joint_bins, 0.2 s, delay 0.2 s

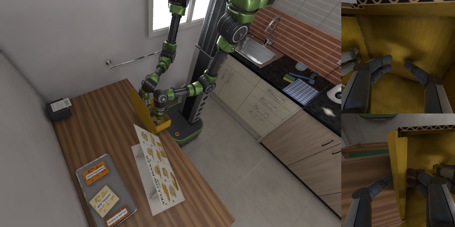R joints -35 12 84 -28 -104 -58, 488 20 877, 14 21 -97, -3 98 21, 27, tips 0 -20 143, 12 25 146, -12 24 146. L joints -10 -2 98 -23 -88 -78, 496 146 867, 20 -33 -92, 7 94 -32, 25, tips 0 21 145, 12 -21 147, -12 -21 146. Torso joints 729. Base. Camera 831 674 1834, -40 -42 -81, -81 57 11

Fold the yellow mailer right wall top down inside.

129 127 129 128 128 127 10 128 131 127 128 125 127 128 125 127 128 128 128 128 128 128 98 128 128 128 128 128 128 128 128 128 128 128 128 128
